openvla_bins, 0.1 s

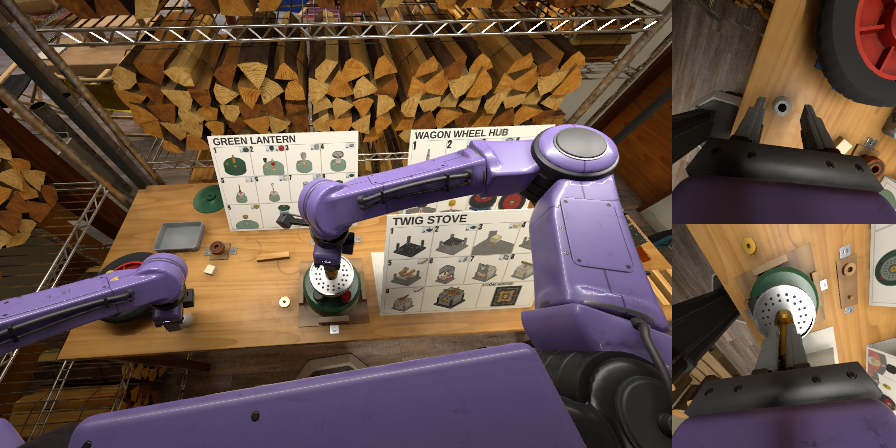R -11 87 565, 1 55 84, 12 -83 55, 11. L -395 225 620, -33 59 73, -27 -80 53, 50. Base. Camera 714, 0 -55 -84

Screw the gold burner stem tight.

128 128 128 128 150 162 1 128 128 128 128 128 128 135 128 128 128
